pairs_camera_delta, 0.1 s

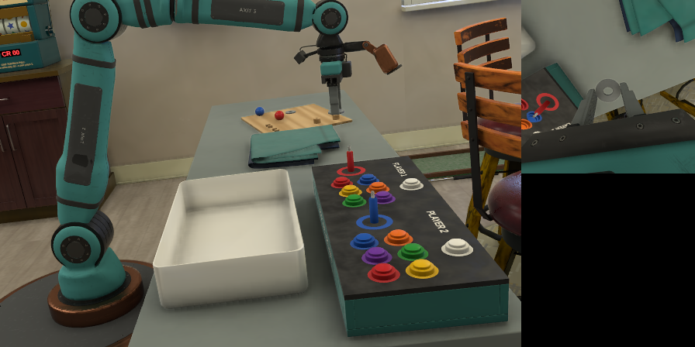R 191 -167 1431, 12 94 32, 23 -34 91, 40. Base. Camera 1238, -12 -94 -32

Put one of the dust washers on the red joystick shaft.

position x=+0 y=+26 z=-76 rotation rx=-0.5 ry=-0.5 rz=+0.2 grip=-3 | base forward=+0 left=+0 turn_left=+0.0
